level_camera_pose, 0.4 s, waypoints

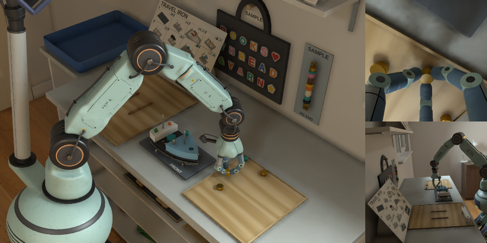R 160 1229 1283, 1 100 -1, 75 0 66, 16, tips 0 -16 146, 14 8 146, -14 8 146. Base. Camera 1261, 0 62 78, 100 0 0
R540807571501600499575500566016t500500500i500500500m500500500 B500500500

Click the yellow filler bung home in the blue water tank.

R538801572501600499575500566001t500509496i489494494m512494493
